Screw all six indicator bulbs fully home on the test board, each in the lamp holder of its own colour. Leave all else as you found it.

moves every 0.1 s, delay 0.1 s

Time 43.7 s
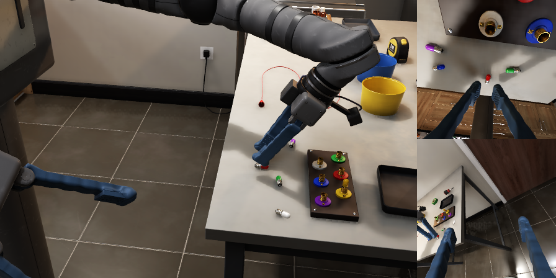C532 R472596342580560509479542412124e350600323 L526630441450586511479500402024e499568493

hold
L500506500
L500512500500501500500
L500515500
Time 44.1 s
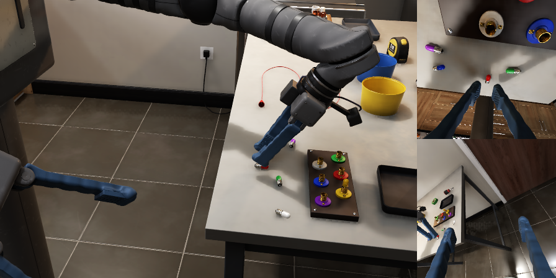C532 R472596342580560509479542412124e350600323 L526631441450586511479500402024e499569492

L500513500
L500510500500501500500
L500506500
hold
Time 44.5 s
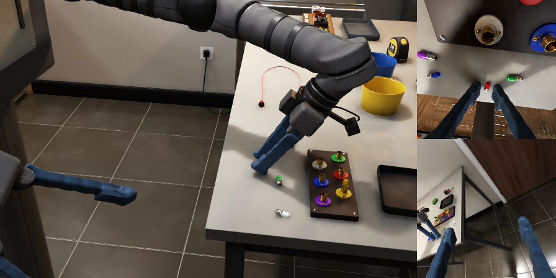C532 R472596342580560509479542412124e350600323 L526635441450586511478500402024e499571491

hold
L500502500500500500490
L500502500500500500490
L500502500500500500490
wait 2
L500501500500500500493
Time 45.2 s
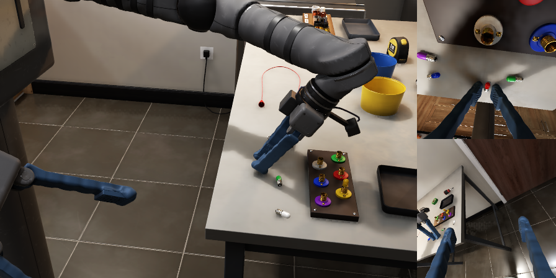C532 R472596342580560509479542412124e350600323 L526635441450586511478500402014e499571491

hold
L500501500
Le500497500
hold
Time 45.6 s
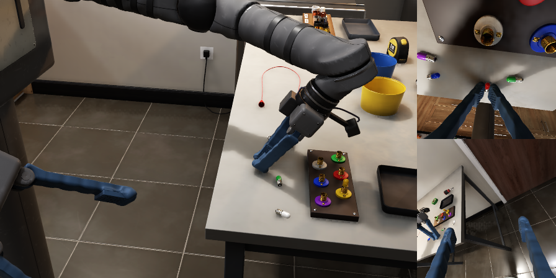C532 R472596342580560509479542412124e350600323 L526635441450586511478500403008e499571491

hold
hold
hold
L504492499500499500500
L508485499501496500500
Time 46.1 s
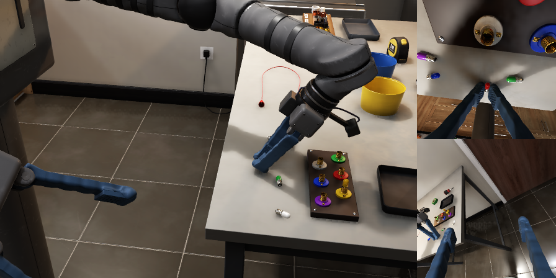C532 R472596342580560509479542412124e350600323 L526635441450586511478500402008e499570491

L514480497505483498500
L517482496510468497500
L520485495514454497500
L520488495516446498500e502497507
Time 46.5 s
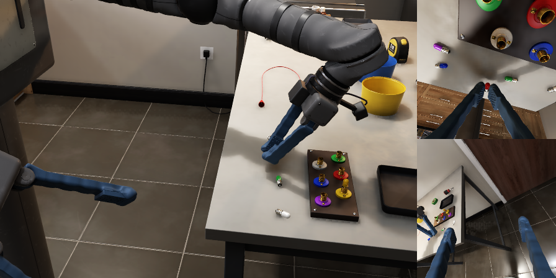C532 R472596342580560509479542412124e350600323 L531629440450586505502507400008e499566489

L519491495516442501500e503503512
L517493495516441503500e503507517
L517494495516441506500e503506517
L516495495516442508500e503508518
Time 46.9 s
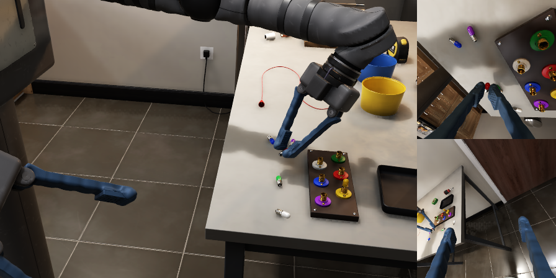C532 R472596342580560509479542412124e350600323 L538625438452586486570528434008e500566493

L516496495515442511500e502507517
L516496496514442514500e502508518
L516496496514443516500e502508518
L515496496513443519500e501509519
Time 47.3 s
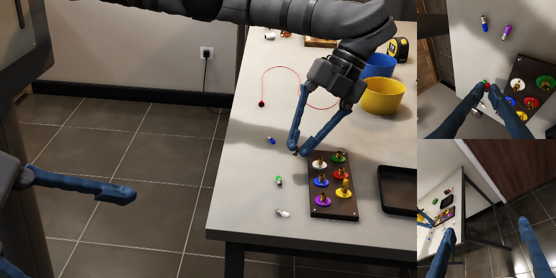C532 R472596342580560509479542412124e350600323 L543624436455584468588547500008e501569499

L515496495512444521500
L515497495511445524500
L516497496511446526500e500508517
L516497496510447528500
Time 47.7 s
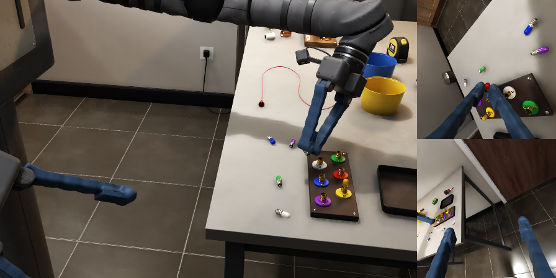C532 R472596342580560509479542412124e350600323 L549623435460578452552562558008e501571505

L515497496509448531500
L515498496508449533500e498513517
L515499496506450535500
L515499496505451536500
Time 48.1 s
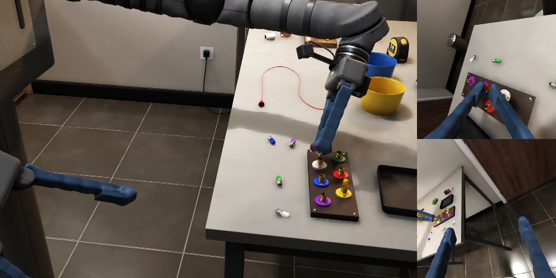C532 R472596342580560509479542412124e350600323 L554622433466570437483561578008e501575510

L516499497504453539500e497514513
L515500496503455540500e497514510
L515501496502458541500e496515505
L515502497501461540500e496514505
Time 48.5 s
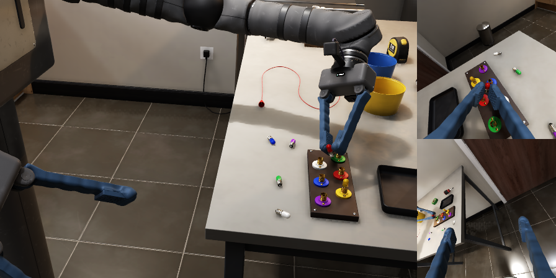C532 R472596342580560509479542412124e350600323 L559622432473561426427537558008e500578513

L514504497500469534500e496513500
L511507497500477526500e497511496
L507506498500487515500
L503504499500493507500
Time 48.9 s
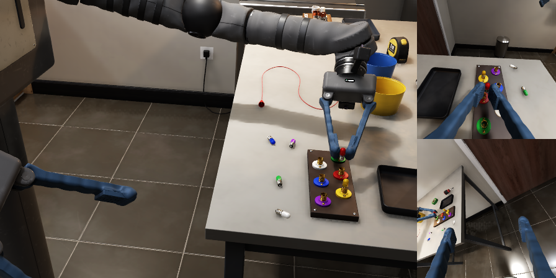C532 R472596342580560509479542412124e350600323 L563623431478553418404502527008e499583513

hold
hold
hold
L501504501
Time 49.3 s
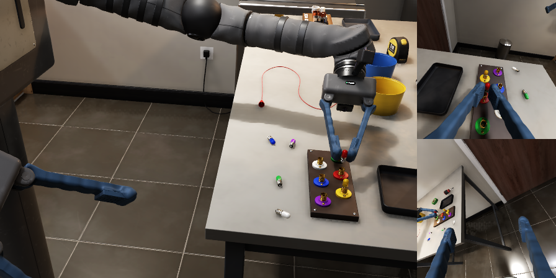C532 R472596342580560509479542412124e350600323 L563624430480552417403499523008e499584514

L500508501500501500500
L500510500
L500508499
L500506500
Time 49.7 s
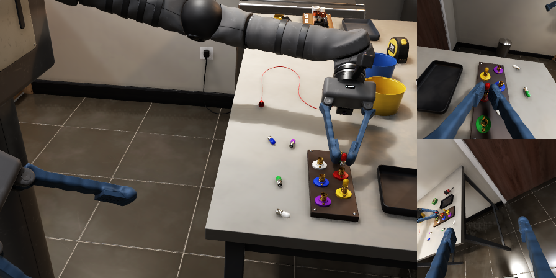C532 R472596342580560509479542412124e350600323 L563626431479552417403499524008e499584512

L500504500500500500514
hold
hold
hold
